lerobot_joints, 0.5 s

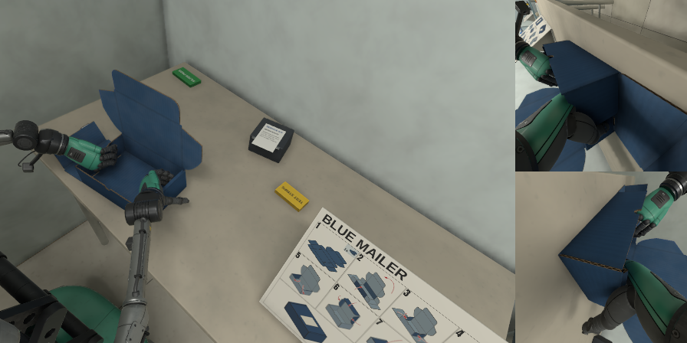R joints 13 37 -40 105 27 -33 -60, 494 -106 37, 76 -15 -64, 10 99 -11, 50, tips 16 -9 123, 23 57 127, 4 56 126, -13 55 122, -28 57 109. L joints 7 37 -33 105 41 -33 -89, 487 131 30, 83 8 -56, 7 97 24, 0, tips 16 -39 124, 21 -53 126, 5 -49 124, -12 -45 120, -27 -49 110. Torso joints 319. Base. Camera 136 -512 775, 59 25 -76, 52 -84 13
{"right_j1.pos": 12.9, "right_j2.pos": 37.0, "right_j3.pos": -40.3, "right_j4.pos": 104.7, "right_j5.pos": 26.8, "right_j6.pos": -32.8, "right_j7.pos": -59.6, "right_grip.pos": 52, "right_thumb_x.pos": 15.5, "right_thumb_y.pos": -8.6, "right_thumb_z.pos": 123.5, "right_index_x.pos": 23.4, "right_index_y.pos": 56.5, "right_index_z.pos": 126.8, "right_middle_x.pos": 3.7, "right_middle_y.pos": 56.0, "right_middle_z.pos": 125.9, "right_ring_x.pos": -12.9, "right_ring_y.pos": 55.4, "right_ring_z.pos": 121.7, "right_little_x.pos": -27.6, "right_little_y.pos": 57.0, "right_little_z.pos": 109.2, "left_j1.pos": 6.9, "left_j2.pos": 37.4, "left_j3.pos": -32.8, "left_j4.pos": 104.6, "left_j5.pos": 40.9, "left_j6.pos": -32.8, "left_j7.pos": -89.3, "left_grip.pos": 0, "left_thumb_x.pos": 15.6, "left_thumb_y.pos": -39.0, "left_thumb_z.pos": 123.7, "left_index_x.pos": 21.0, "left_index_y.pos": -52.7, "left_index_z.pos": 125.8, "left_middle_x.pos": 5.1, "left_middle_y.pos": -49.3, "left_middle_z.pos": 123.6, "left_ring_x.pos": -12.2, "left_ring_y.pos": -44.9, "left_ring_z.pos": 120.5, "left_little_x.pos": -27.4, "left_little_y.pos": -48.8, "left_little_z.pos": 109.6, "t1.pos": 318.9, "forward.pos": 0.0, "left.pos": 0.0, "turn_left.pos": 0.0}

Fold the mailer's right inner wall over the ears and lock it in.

{"right_j1.pos": 13.9, "right_j2.pos": 38.5, "right_j3.pos": -41.1, "right_j4.pos": 103.0, "right_j5.pos": 30.2, "right_j6.pos": -30.1, "right_j7.pos": -61.1, "right_grip.pos": 34, "right_thumb_x.pos": 16.5, "right_thumb_y.pos": -7.6, "right_thumb_z.pos": 123.5, "right_index_x.pos": 21.3, "right_index_y.pos": 46.7, "right_index_z.pos": 122.9, "right_middle_x.pos": 4.6, "right_middle_y.pos": 44.0, "right_middle_z.pos": 119.7, "right_ring_x.pos": -11.2, "right_ring_y.pos": 53.3, "right_ring_z.pos": 120.9, "right_little_x.pos": -27.5, "right_little_y.pos": 56.8, "right_little_z.pos": 109.2, "left_j1.pos": 6.6, "left_j2.pos": 37.8, "left_j3.pos": -33.8, "left_j4.pos": 103.1, "left_j5.pos": 41.9, "left_j6.pos": -30.1, "left_j7.pos": -91.5, "left_grip.pos": 0, "left_thumb_x.pos": 19.7, "left_thumb_y.pos": -70.1, "left_thumb_z.pos": 107.7, "left_index_x.pos": 19.4, "left_index_y.pos": -33.2, "left_index_z.pos": 116.9, "left_middle_x.pos": 5.1, "left_middle_y.pos": -43.5, "left_middle_z.pos": 120.2, "left_ring_x.pos": -11.9, "left_ring_y.pos": -43.8, "left_ring_z.pos": 120.0, "left_little_x.pos": -27.3, "left_little_y.pos": -48.7, "left_little_z.pos": 109.6, "t1.pos": 318.5, "forward.pos": 0.0, "left.pos": -0.1, "turn_left.pos": 0.0}
